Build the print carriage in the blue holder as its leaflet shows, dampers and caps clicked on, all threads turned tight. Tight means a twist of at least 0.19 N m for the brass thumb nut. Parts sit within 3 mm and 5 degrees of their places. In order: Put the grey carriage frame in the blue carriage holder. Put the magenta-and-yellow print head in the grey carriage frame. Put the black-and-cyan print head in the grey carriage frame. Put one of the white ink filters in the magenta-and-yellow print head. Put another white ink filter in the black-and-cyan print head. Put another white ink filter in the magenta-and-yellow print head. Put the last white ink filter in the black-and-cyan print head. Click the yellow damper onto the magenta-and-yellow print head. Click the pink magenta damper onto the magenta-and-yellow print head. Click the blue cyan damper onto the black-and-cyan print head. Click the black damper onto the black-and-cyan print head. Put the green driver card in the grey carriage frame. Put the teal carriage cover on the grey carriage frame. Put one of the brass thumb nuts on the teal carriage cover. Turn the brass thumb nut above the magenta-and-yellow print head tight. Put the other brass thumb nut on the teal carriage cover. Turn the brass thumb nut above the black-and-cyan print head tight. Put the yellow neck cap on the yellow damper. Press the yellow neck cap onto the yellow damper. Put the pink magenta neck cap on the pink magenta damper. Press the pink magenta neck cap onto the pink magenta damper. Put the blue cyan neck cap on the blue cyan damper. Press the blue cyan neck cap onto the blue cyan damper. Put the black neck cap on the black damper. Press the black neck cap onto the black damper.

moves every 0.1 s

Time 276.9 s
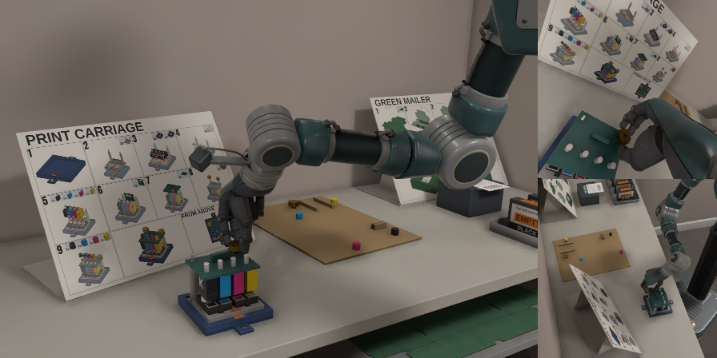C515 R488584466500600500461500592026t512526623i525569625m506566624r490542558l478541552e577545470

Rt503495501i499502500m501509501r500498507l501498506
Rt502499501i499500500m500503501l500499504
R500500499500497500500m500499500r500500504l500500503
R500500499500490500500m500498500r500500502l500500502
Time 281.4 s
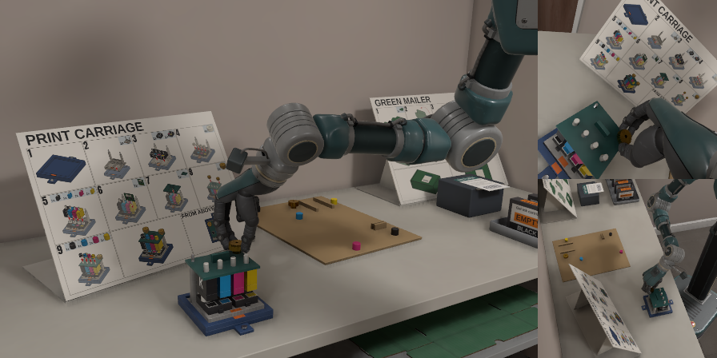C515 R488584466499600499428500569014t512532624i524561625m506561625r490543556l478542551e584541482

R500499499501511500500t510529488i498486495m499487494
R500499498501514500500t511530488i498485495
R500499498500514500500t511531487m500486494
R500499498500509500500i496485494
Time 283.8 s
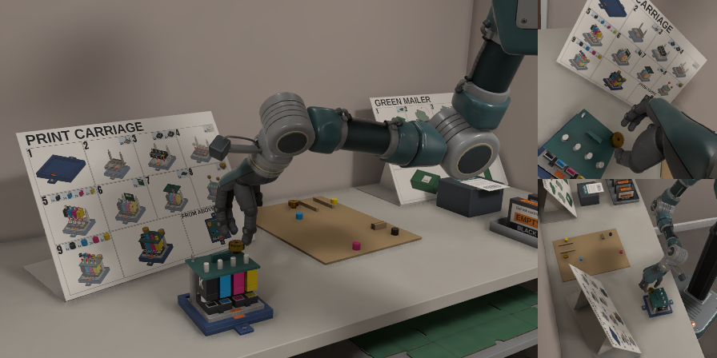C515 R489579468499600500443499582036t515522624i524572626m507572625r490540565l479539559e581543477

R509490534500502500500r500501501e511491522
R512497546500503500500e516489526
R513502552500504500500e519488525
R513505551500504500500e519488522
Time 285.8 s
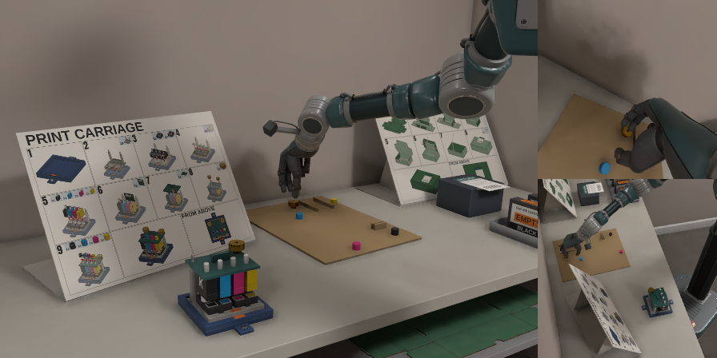C515 R517594576500600500470500595036t515522624i524572626m507572625r490540566l479539559e593522506

R508512530500502500500
R505513521
R503512509
R502508501
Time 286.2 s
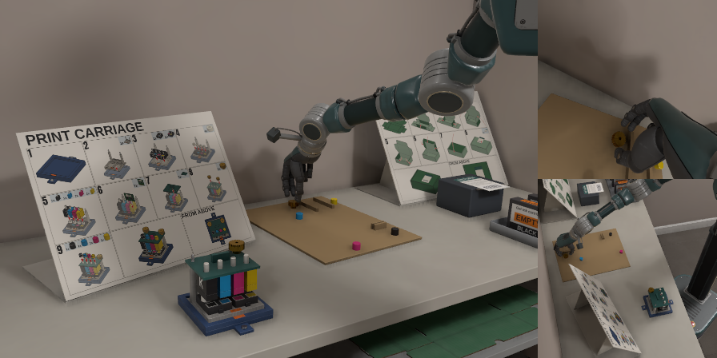C515 R519599584500600499471501596036t515522624i524572626m507572625r490540566l479539559e584521507

R501503498
R501500499501500500500
hold
hold
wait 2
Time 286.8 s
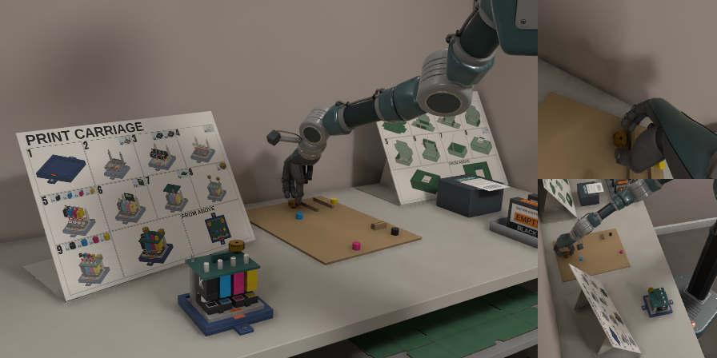C515 R519600584500600500471500596036t515522624i524572626m507572625r490540566l479539559e583521507

R501498497
R501497497
hold
hold
hold
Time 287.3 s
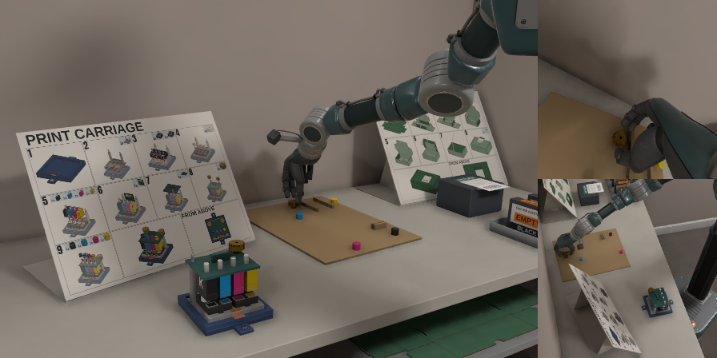C515 R519600584500600500471500596036t515522624i524572626m507572625r490540566l479539559e584521507

R500502499
R500505499
R500506498
R500506498501500500500
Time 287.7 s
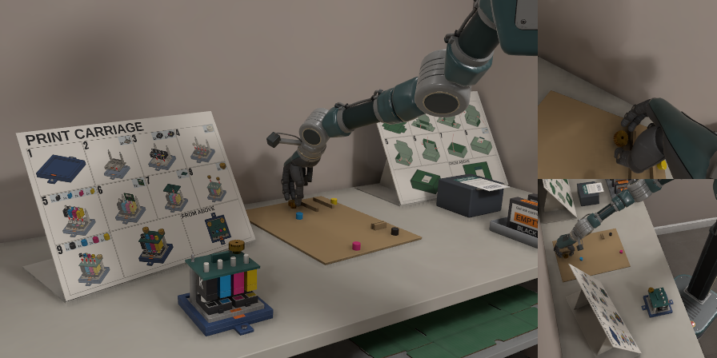C515 R519602584500600500471500596036t515522624i524572626m507572625r490540566l479539559e582521506

R500505498
R501502498
hold
R501499498
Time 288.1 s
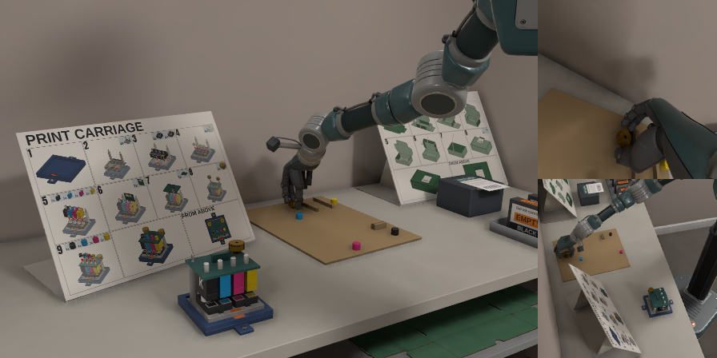C515 R519604584500600501471499596036t515522624i524572626m507572625r490540566l479539559e580522506

hold
hold
Rt500502500i499495499m500498500
Rt500504500i499493499m500495500
Rt500504500
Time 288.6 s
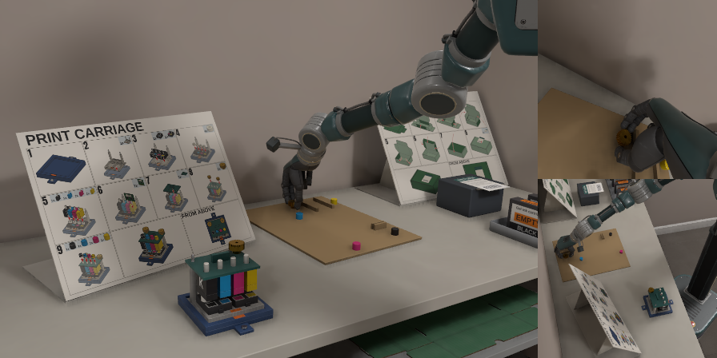C515 R519604584500600501471499596029t515524624i523567625m507569625r490540566l479539559e580522506

Rt500504500i500496500m500495500
Rt500504500i500497500m500495500
Ri500496500m500495500
Rt500504500i500496500m500495500
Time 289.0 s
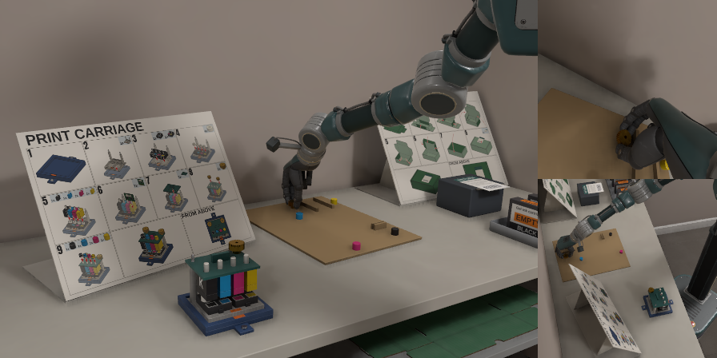C515 R519604584500600501471499596020t515528624i524563625m507563625r490540566l479539559e580522506

Rt500504500i500496500m500495500
Rt500499500i500501500m500495500
Rt501507498i499497499m500497499
Rt501516495i499493498m499495497r500500497l500500498
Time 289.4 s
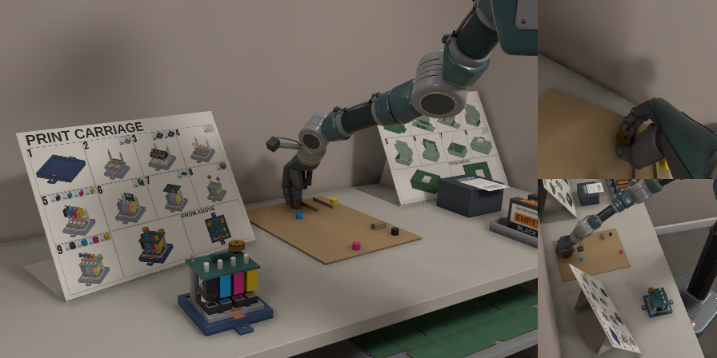C515 R519604584500600501471499596018t515528624i523562625m507560626r490540566l479539559e580522506

Rt501517495l501500497
R501497498t501515496
R501493498i499492497m500493497r500500497l501501497
R500487496t501514496i498491497
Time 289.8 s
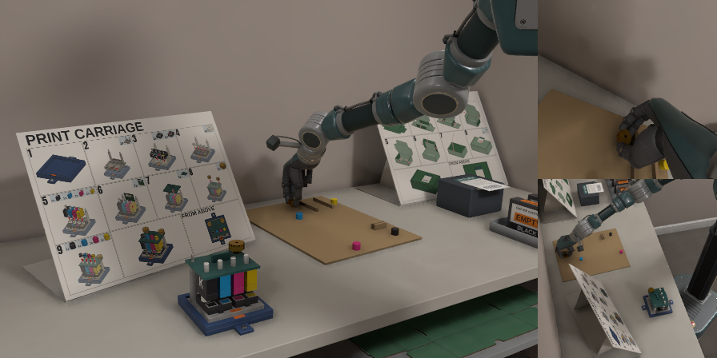C515 R519602584500600501471499596015t515531624i524562625m506561625r491540562l479540555e581522506

R497482486r500500497l500500498e517498504
R492480473500499500500t501515495r499500497l500500498
R487482460500498500500t501517495i498491497m500492497l500500498
R484484452500498500500t502519494i498490497m500491496r500501497l500501498
